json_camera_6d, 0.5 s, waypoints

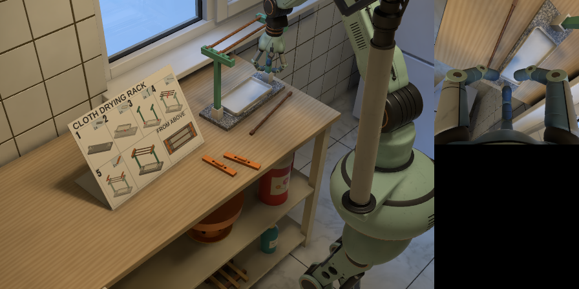R 180 -265 1936, -7 73 68, -79 -45 41, 28, tips 0 -22 132, 19 11 132, -19 11 132. Base. Camera 1289, 0 -74 -67
{"arm": {"position": [0.180, -0.265, 1.936], "rotation": [-0.606, 0.507, -0.612, -0.792, -0.450, 0.412], "gripper": 0.028, "thumb": [0.000, -0.022, 0.132], "index": [0.019, 0.011, 0.132], "middle": [-0.019, 0.011, 0.132]}, "base": [0.000, 0.000, 0.000]}

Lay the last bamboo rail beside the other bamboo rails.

{"arm": {"position": [0.182, -0.115, 2.019], "rotation": [-0.555, 0.558, -0.617, -0.832, -0.374, 0.411], "gripper": 0.028, "thumb": [0.000, -0.022, 0.132], "index": [0.019, 0.011, 0.132], "middle": [-0.019, 0.011, 0.132]}, "base": [0.000, 0.000, 0.000]}
